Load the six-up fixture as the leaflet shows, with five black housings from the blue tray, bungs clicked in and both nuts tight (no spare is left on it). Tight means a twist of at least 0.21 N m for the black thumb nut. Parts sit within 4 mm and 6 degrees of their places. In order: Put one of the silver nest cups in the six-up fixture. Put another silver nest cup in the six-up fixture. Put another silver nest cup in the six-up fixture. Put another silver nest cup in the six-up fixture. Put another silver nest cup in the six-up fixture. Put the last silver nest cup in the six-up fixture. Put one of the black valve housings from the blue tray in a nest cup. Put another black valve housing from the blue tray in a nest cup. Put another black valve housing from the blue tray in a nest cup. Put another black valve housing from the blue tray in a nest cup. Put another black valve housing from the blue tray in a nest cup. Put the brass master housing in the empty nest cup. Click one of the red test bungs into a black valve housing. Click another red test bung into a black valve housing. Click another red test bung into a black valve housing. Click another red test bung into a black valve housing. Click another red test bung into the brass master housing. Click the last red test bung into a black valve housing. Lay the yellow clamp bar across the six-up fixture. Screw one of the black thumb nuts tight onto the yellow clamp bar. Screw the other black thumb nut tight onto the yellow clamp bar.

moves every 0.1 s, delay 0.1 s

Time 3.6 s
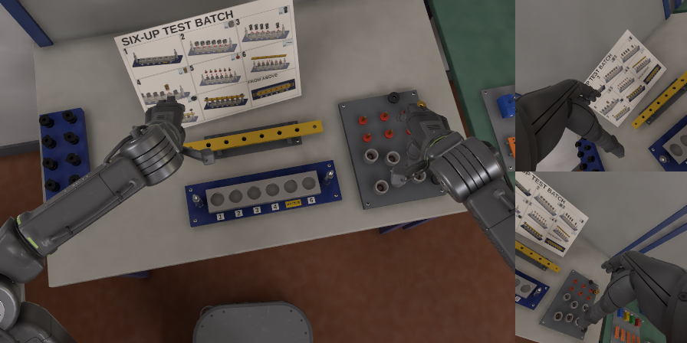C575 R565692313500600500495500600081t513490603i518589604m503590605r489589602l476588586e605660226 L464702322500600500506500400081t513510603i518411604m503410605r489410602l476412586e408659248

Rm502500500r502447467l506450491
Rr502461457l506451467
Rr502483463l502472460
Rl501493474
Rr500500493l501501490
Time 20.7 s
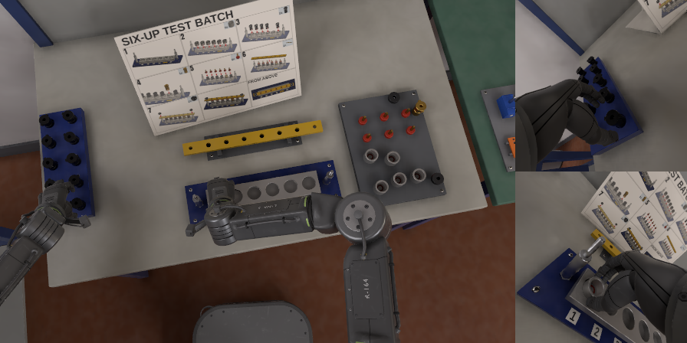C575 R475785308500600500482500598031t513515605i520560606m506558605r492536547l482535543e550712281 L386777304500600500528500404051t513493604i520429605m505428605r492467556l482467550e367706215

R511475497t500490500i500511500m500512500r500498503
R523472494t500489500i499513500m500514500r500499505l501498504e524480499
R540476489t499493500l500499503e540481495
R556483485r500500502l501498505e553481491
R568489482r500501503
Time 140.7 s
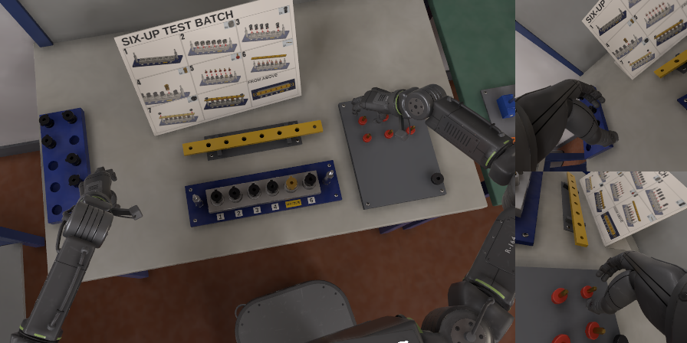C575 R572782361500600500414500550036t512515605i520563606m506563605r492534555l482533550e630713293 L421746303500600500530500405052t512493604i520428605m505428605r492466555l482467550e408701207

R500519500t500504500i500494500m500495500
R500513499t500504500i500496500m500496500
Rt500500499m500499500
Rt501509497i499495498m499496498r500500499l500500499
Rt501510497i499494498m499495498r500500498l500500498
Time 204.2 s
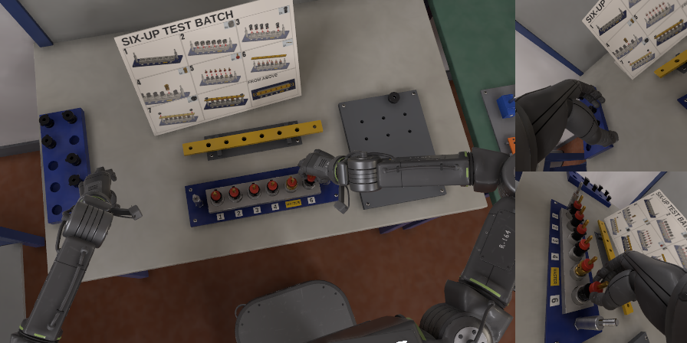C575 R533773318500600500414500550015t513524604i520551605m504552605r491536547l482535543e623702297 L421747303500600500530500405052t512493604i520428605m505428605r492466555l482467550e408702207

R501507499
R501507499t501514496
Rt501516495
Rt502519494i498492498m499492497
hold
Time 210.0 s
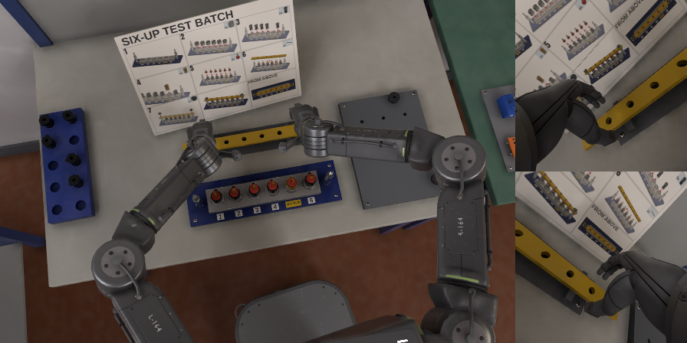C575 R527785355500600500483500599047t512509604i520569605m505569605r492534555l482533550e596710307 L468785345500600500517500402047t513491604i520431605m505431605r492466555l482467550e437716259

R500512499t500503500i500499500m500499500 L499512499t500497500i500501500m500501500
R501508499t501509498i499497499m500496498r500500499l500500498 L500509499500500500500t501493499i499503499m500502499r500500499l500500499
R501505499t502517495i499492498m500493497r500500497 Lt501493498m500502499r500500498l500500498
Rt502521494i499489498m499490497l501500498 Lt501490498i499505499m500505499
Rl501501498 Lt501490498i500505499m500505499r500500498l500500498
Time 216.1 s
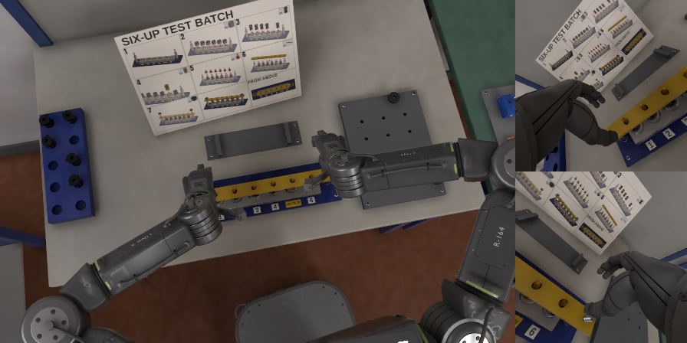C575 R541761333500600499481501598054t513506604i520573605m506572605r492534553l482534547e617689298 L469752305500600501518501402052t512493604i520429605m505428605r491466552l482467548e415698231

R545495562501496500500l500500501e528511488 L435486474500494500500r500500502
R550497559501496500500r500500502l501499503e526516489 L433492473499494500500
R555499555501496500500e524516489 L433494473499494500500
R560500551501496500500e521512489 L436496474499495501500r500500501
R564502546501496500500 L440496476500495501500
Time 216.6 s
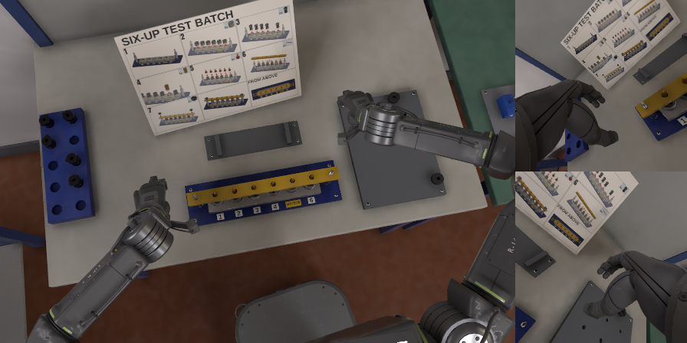C575 R557759354500600499476501597054t513506604i520572606m506573605r492534555l482533550e625693295 L446747297500600500525500403052t512493604i520429605m505428605r491466554l482467550e409699211

R566504542501496500500 L448497479500496501500
R567509538501496500500 L458498483500497500500
R565518535501496500500 L473499489
R560529531501496500500 L485499494
R544540523e497521504
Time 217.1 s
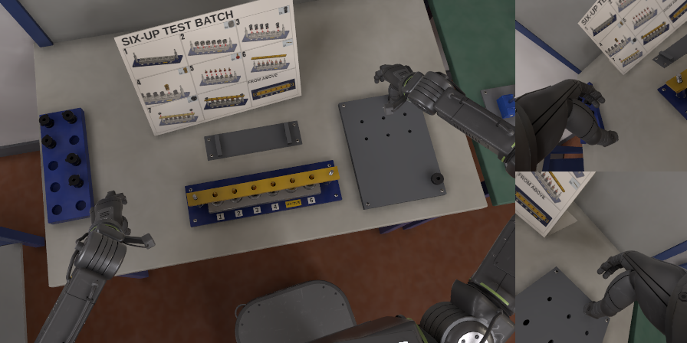C575 R582762371500600499470501595054t513506604i520572606m506573605r492534556l482533550e632698291 L427746290500600500529500404052t512493604i520429605m505428605r491466555l482467550e408703196

R528548513501497500500e492521508
R513546506
R505539501
R501525499
R500513498501500500500
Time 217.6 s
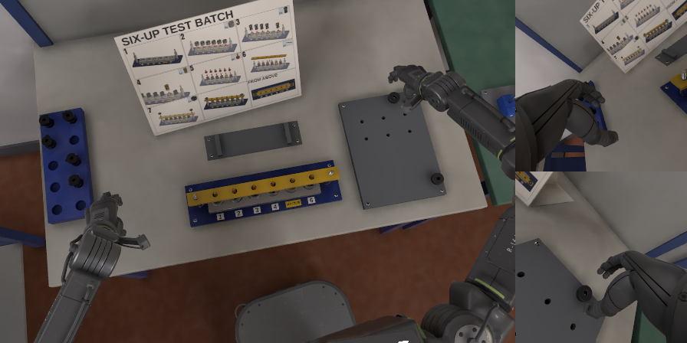C575 R593779377500600499466501594054t513506604i520572606m506573605r492534556l482533550e630706293 L425746289500600500530500404052t512493604i520429605m505428605r491466555l482467550e408703195

hold
hold
R500500499
hold
R500500499t500504500i500498500m500497500
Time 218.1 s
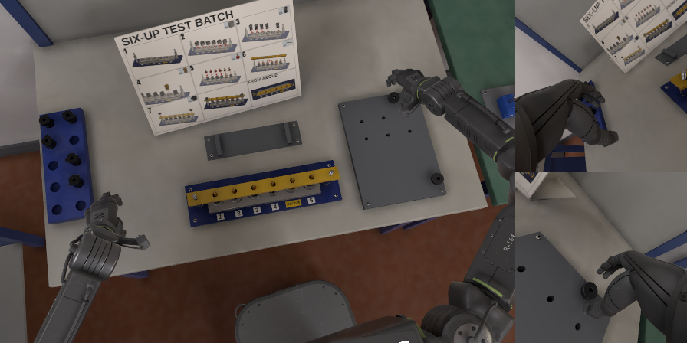C575 R594782377500600500466500594054t513506604i520572606m506573605r492534556l482533550e630707293 L425746289500600500530500404052t512493604i520429605m505428605r491466555l482467550e408703195

R500505499t500509500i500492500m500492500
R500510500t500513500i500489500m500488500
R500514500t500512500i500488500m500488500
R500514500t500510500i500489500m500489500
R500512499t500503499i500497499m500498499r500500499l500500499
R500508499t500498500i500497500m500499500
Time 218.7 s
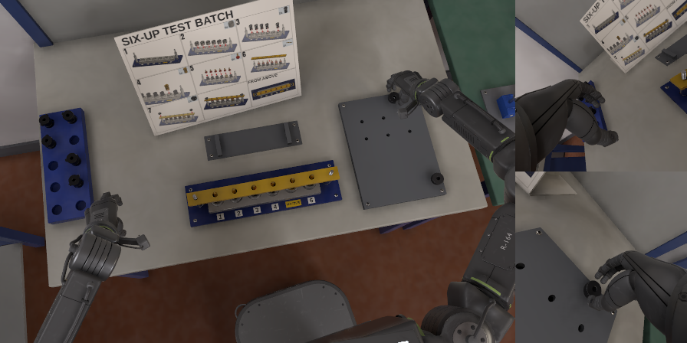C575 R593787378500600500466500594025t513520604i520558606m506558605r492534556l482533550e628710294 L425746289500600500530500404052t512493604i520429605m505428605r491466555l482467550e408703195

Rt500503499i499497499m500498499
Rt501510498i499493499m500494499r500500498l500501499
Rt501513497i499493498m500493498r500500497l501500498
Rt501510498m500496499
Rt501511498m499496499r500500498l501500498
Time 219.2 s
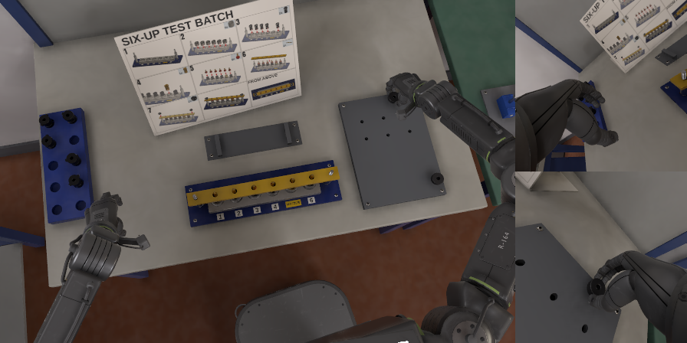C575 R593788378500600500466500594023t513521604i520556605m506556605r492534554l482533549e628710294 L425746289500600500530500404052t512493604i520429605m505428605r491466555l482467550e408703195

R500498499r500500498l500500498
R500493498t501512497i499493498m500495498r500500498l500500498
R500485499500499500500t501513497m500494498r499500498l500500498
R500472499i499492498r499500498l500500498
R500459499500498500500r500500498e508482495 Le500501502
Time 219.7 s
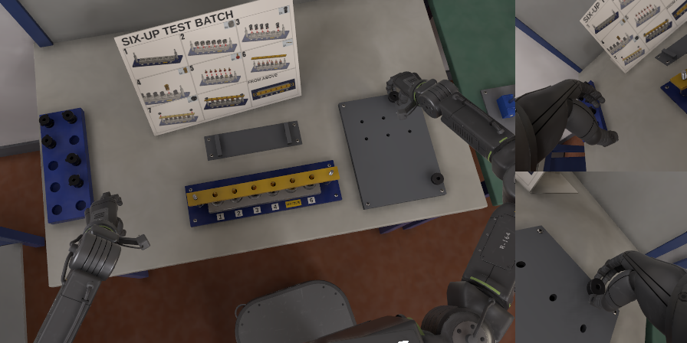C575 R593786378500600500466500594022t513521604i520556605m505555605r492534550l482533545e628710294 L425746289500600500530500404052t512493604i520429605m505428605r491466555l482467550e408703195

R499446498500496500500t501514496r500501498l500501498e510477492
R495437495500495500500i499492498m500494498
R483437488500494500500t501516496i499491498m500493498
R468443481500494500500t502517495r500501499l500501499
R454456473500494500500i499490497
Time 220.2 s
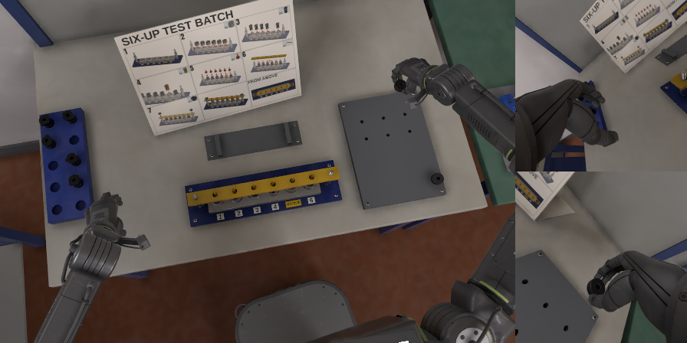C575 R589763375500600500460500592022t512521604i520556605m505555605r492535548l482534543e633700290 L425746289500600500530500404052t512493604i520429605m505428605r491466555l482467550e408703195

R444468467500494500500e495480501
R438480464500493500500r500501499e490483505
R435487462499493500500
R434493462499493500500
R433495461499492500500
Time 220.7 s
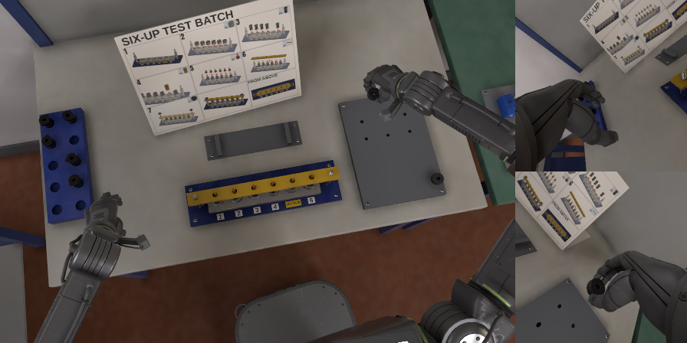C575 R568754364500600500453500588021t512521604i521556605m505555605r492536547l482535542e632695291 L425746289500600500530500404052t512493604i520429605m505428605r491466555l482467550e408704195

R434497461500492500500e474490515
R434497461500492500500e470490516
R434498461500493501500e466490517
R434498462500493501500t502516496i498491498e461492518
R434499461500492501500e457493518
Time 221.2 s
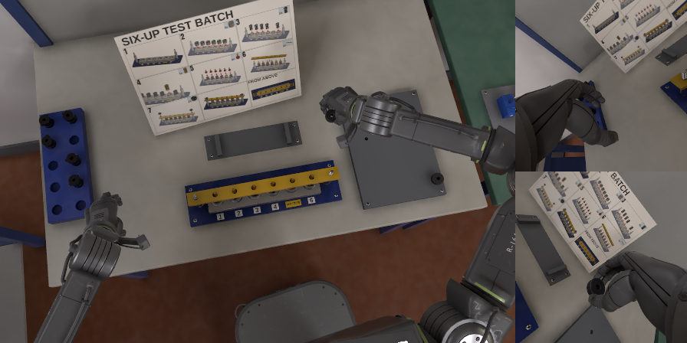C575 R542753350501600500445500583021t512521604i521556605m505555605r492536547l482535542e622691296 L425746289500600500530500404052t512493604i520429605m505428605r491466555l482467550e408704195

R434499461500492500500e454493517
R434500461500492500500t502515496e450495516
R434500461500492501500t502513497i499492498m500494498e448496514
R435501461499493501500t501512497e445499512
R434501462500493501500i499493498m500495498e443499509
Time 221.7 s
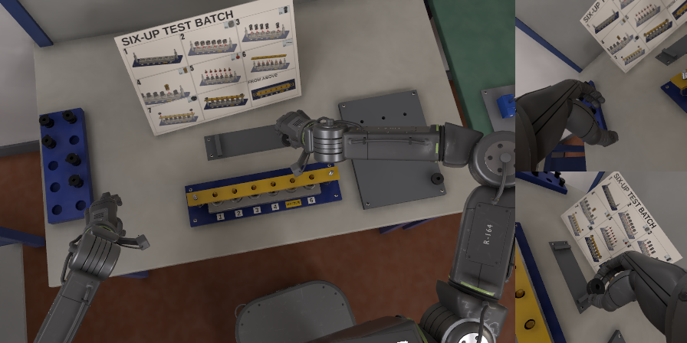C575 R516753335501600500436500577022t513521604i520556606m505555605r492536547l482535542e604688303 L425746289500600500530500404052t512493604i520429605m505428605r491466555l482467550e408704195

R435502462500493501500t501511497e441501506
R435502462500493501500e438501502
R435502461500493501500i499494498m499496498
R435502462500493501500t501513497i499493498m499495498
R435503462500493501500t502517496i499491498m500494498
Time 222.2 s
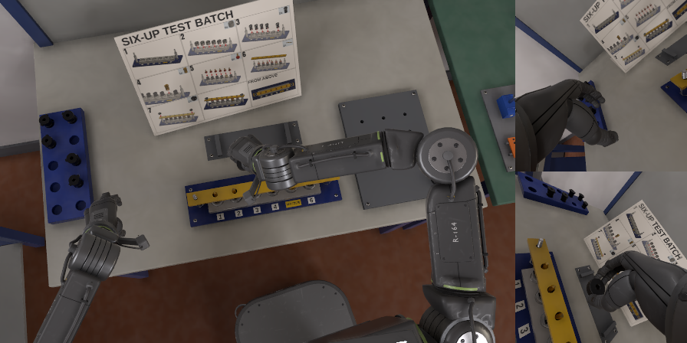C575 R487754319501600500429500570022t513521604i520556605m505555605r492536547l482535542e576688305 L425746289500600500530500404052t512493604i520429605m505428605r491466555l482467550e408704195

R437504463500494501500t502518495i499491497m500493497e438509488
R442505466500495501500i499489497m500492497e443510486
R451507470500496501500t501517495i498490497e452516487
R465511478500497501500t501516496m500493498e467524492
R480514487e480529497
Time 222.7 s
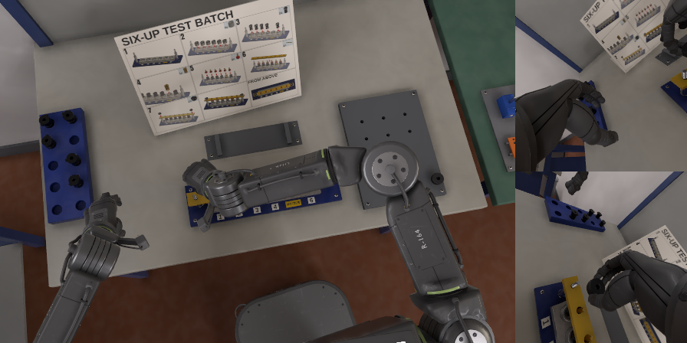C575 R464757307501600500424501565022t513521604i520556605m505555605r492536547l482535542e556693300 L425746289500600500530500404052t512493604i520429605m505428605r491466555l482467550e408704195

R491512494e491524500
Rt501514496i499491498m500494498
Rt501513497i499492498
Rm500495498
Rt501512497i499493498
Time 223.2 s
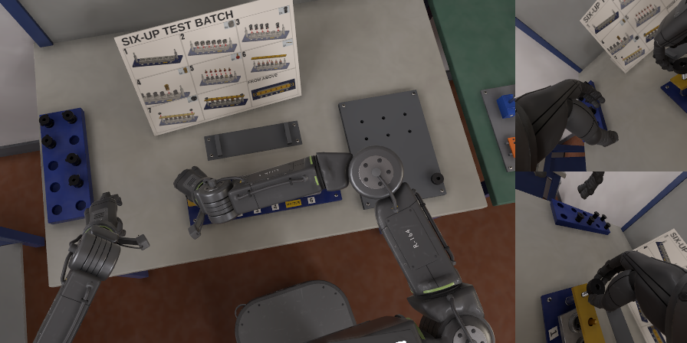C575 R462760306500600500424500564022t513521604i520556606m505555605r492536547l482535542e554698300 L425746289500600500530500404052t512493604i520429605m505428605r491466555l482467550e408704195

Rt501511497
R502500499t501510498m500496499
R503501500i499494499
R503502500t501512497i499493498m500495498
R503504500
R503505499t501511497
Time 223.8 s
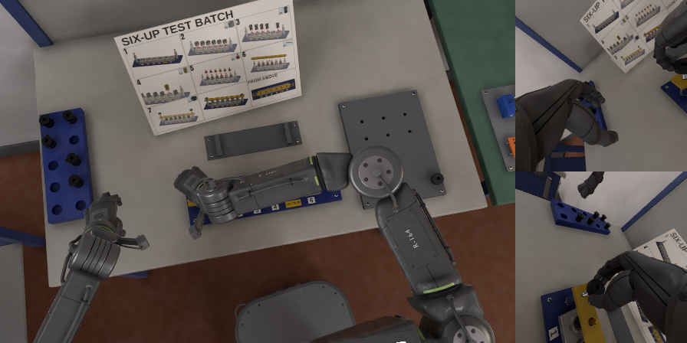C575 R462761306500600500424500564022t513520604i520556606m506555605r492536547l482535542e554699301 L425746289500600500530500404052t512493604i520429605m505428605r491466555l482467550e408704195

R502506499i500494499m499496499
R502507499t501513497i499494498
R501507499t501515496i499492498m499494498
R501508499t501515496
R501508499
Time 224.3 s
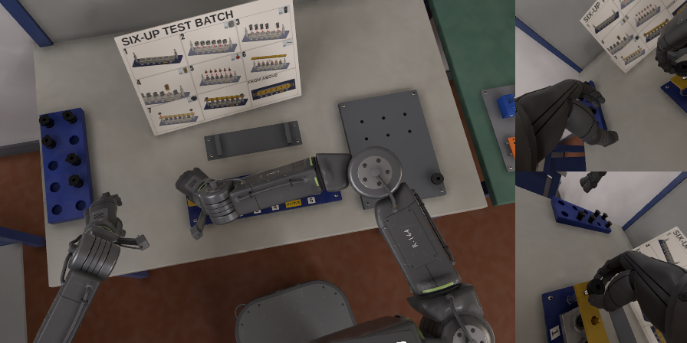C575 R462763306500600500424500564022t512521604i520556606m505555605r492536547l482535542e554700301 L425746289500600500530500404052t512493604i520429605m505428605r491466555l482467550e408704195

R502508499e501512501
R502509499e500516501
R502508500e500516501
R501506500
Rt502513497
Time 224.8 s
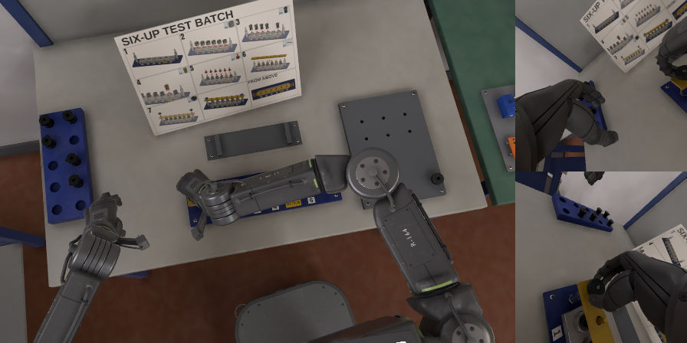C575 R462767306500600500424500564022t512521604i520556606m505555605r492536547l482535542e554704301 L425746289500600500530500404052t512493604i520429605m505428605r491466555l482467550e408704195

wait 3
R502501499t501507499i499496499m500497499
R502500499t500501500i500501500m500500501
Rt500499500m500501500
R503499499t500499500i500502500m500502500
R506499495t500498500i500502500m500502500
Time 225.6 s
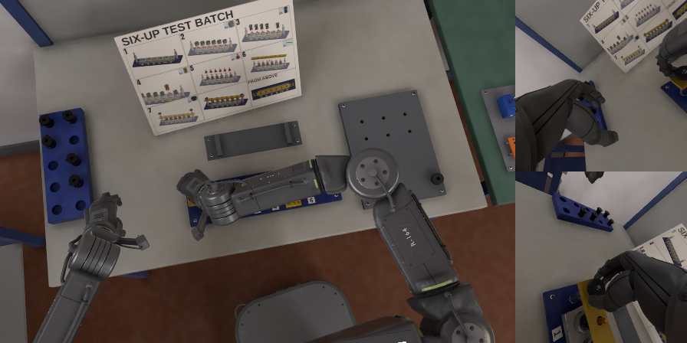C575 R462767306500600500423500564025t512519604i520557606m505556605r492536547l482535542e554706301 L425746289500600500530500404052t512493604i520429605m505428605r491466555l482467550e408704195

R511499492t500497500i500503500m500503500
R518499496t500492500i500510500m500510500r500499503l500499501
R524500502t501487500i499515499m500515499l500499504
R528500503t501489500i499513498m501515498r500498506
R528499500t501494500i498508498m501509499r500500504l501499505
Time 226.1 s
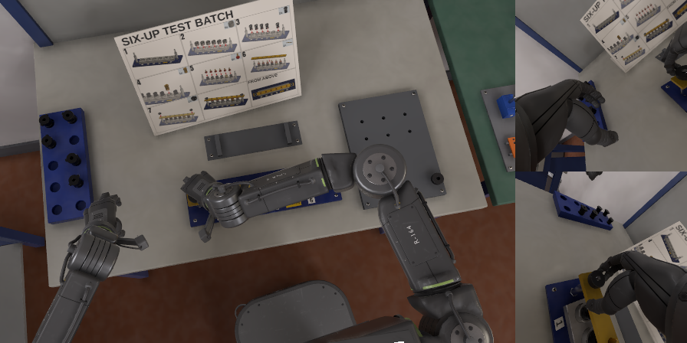C575 R467767305500600500423500564050t512510605i521574605m505570605r492535549l482534545e558705303 L425746289500600500530500404052t512493604i520429605m505428605r491466555l482467550e408704195

R523499491t500498500i498501499m501501500r500500502
R516499483i499498500m500497501r500500502l500499503
R506500476i500495501e497497499
R497500473i500494501m500498500
R488500472i503492501r500500502
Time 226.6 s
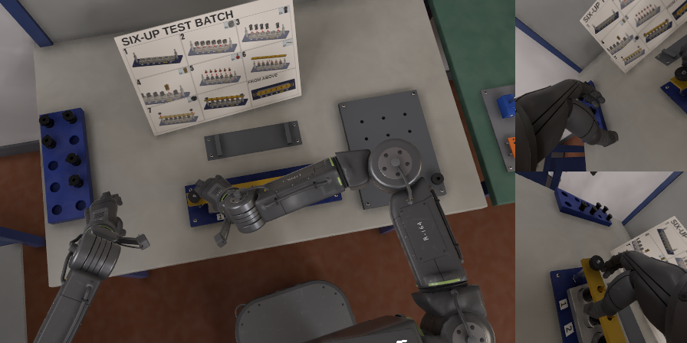C575 R474767302500600500424500565059t512506604i515581604m505574605r492534554l482532549e564705305 L425746290500600500530500404052t512493604i520429605m505428605r491466555l482467550e408704195

R480500472500498500500i507491502
R475500479i507497501
R474501491i503500501
R480502505i501501500m502507501
R488501515i500502500m501508501
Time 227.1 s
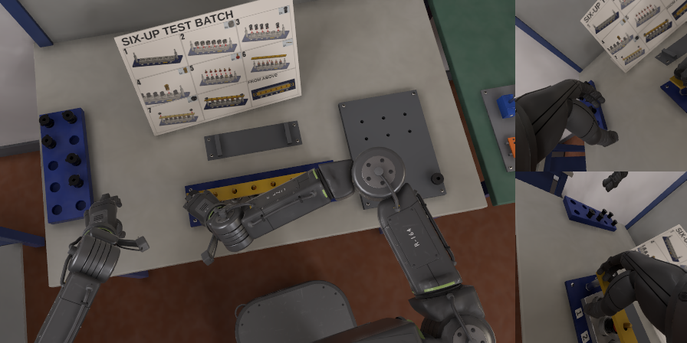C575 R467767294500600501424500565051t512506605i520571605m505567604r492534555l482532550e556705302 L425746288500600500530500405052t512493604i520429605m505428605r491466555l482467550e408704195

R498500521m501508501
R507499525500500500500m500507501
R516499526m499506501e515497506
R522500524m497500500
R525500515m497495500
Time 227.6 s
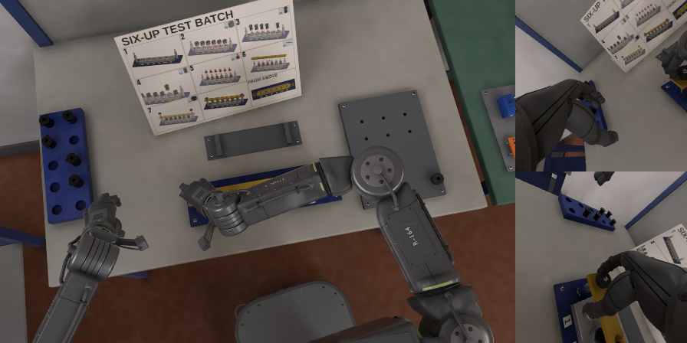C575 R467767303500600500423500564060t512506605i522578605m507580606r492534555l482532550e559705303 L425746289500600500530500404052t512493604i520429605m505428605r491466555l482467550e408703195

R526500506i497494501m497495500
R521499494i497489501m498496500
R515499485i498487501m499497500
R505499478i499488500
R495500474i500491500
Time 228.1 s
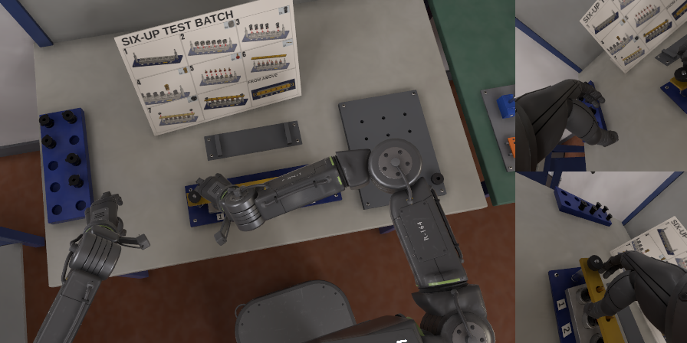C575 R475768303500600500424500565055t512506604i518573605m505574606r492534555l482532550e564705305 L425746289500600500529500404052t512493604i520429605m505428605r491466555l482467550e408704195

R486500475i501496500
R481500479i501503500e477500492
R478500485i501505500
R477501492i501505500m503506500
R480502503m502509501
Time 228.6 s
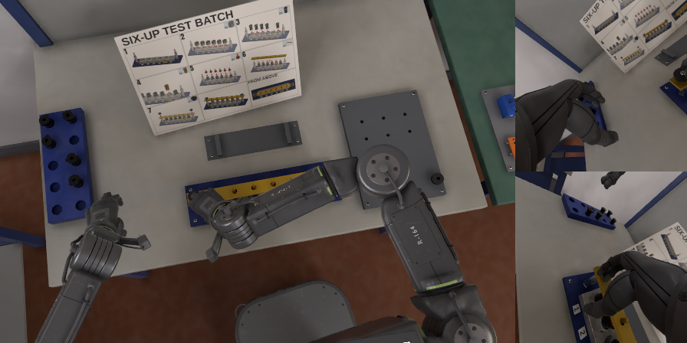C575 R469767295500600501424500565049t512506605i519571605m504565605r492534555l482532550e558705303 L426746289500600500530500404052t512493604i520429605m505428605r491466555l482467550e408704195

R487502513m503511501
R497501522i500501500m502511501
R508500526
R516499526m500506500
R523499522m498500500
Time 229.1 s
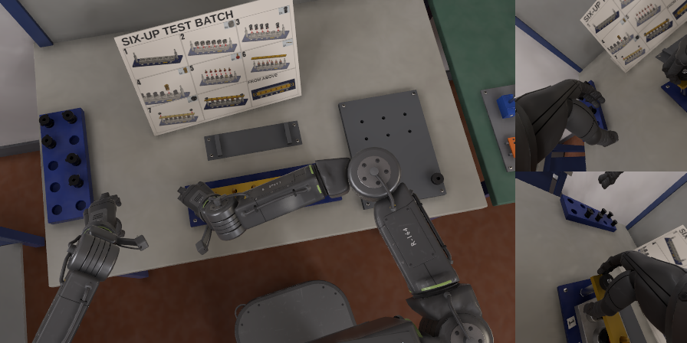C575 R466768301500600500423500564058t513506605i521574605m509580605r492534555l482532550e557706302 L425746289500600500530500404052t512493604i520429605m505428605r491466555l482467550e408704195

R525499514m498496500e523497508
R526499506i497493501m497495500e519494506
R521499495i497489501m498495500e514496504 Le500500501
R515500485i498487501e507498502
R505499478i500488500
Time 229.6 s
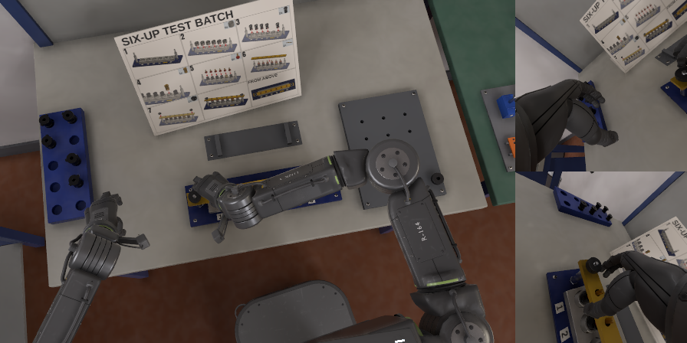C575 R474768304500600501424500565057t512506604i519577605m506575605r492534555l482532550e563705305 L425746290500600500530500404052t512493604i520429605m505428605r491466555l482467550e408704195

R496500474i501491500m500499500
R487500474
R483500479i501502500
R485500484i501505500
Ri501506500
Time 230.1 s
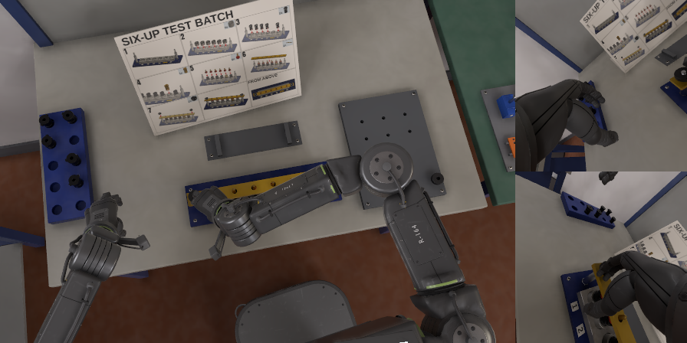C575 R471767295500600501424500565049t512506605i519568605m504567605r492534555l482532550e560705303 L425746289500600500530500404052t512493604i520429605m505428605r491466555l482467550e408704195

Rm502507501
Rm502508501
Rm501508501
Rm501508500
Rm500508500
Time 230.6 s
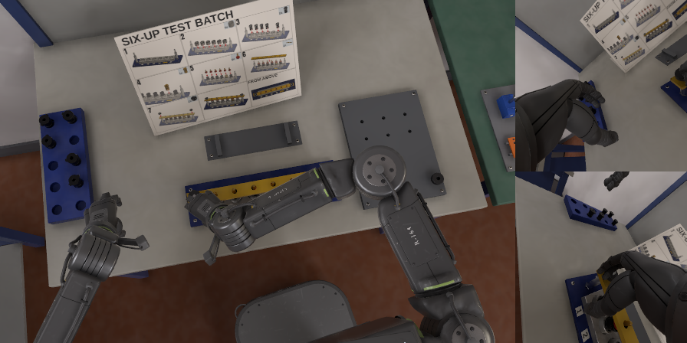C575 R469768294500600501424500564053t513506605i520573605m506570605r492534555l482532550e557706302 L425746289500600500530500404052t512493604i520429605m505428605r491466555l482467550e408704195

R499501501
R494501501
R488501503m499507500
R487500509m499507500
R490500515
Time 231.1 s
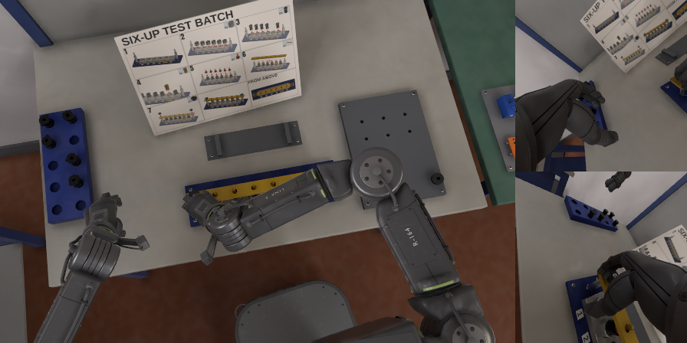C575 R467768294500600501423500564054t513506605i520573605m506573605r492534555l482532550e556706302 L425746289500600500530500404052t512493604i520429605m505428605r491466555l482467550e408704195

R498500521m499505500
R507499525m498503500e510499504
R516499525e515496506
R523499522m497497501
R526500514i499499500m498494501
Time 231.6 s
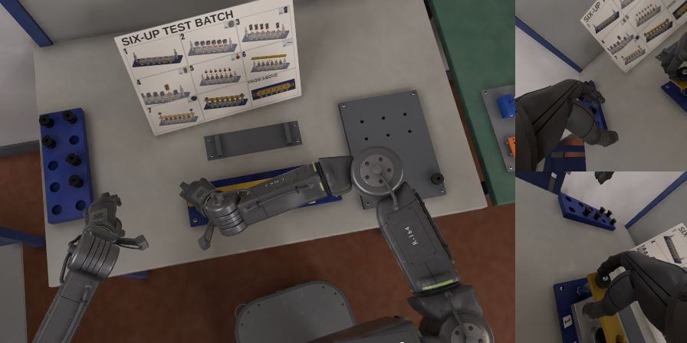C575 R466768302500600500423500564060t512506605i522576605m505581605r492534555l482532550e557706302 L425746289500600500530500404052t512493604i520429605m505428605r491466555l482467550e408703195

R526500506i497494501m500494500
R522499495i496489501
R515499486i498486501m501497499
R505499478i499487501
R496500474i501490500
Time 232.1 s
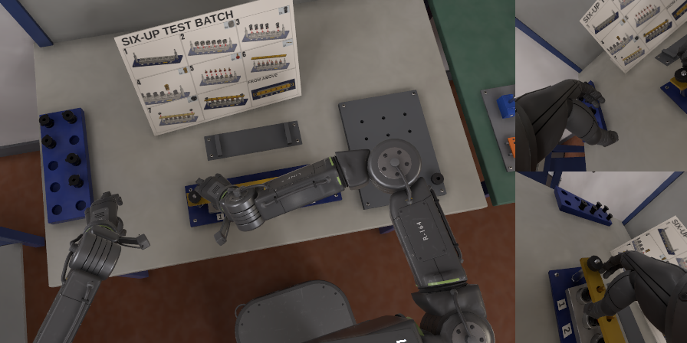C575 R474768302500600501424500565053t512506605i518571605m505573605r492534555l482532550e564705305 L425746289500600500530500404052t512493604i520429605m505428605r491466555l482467550e408704195

R487500474
R482500478i501502500
R479500485i501506500e476500491
R478501493m502505501
R481502504m502508502
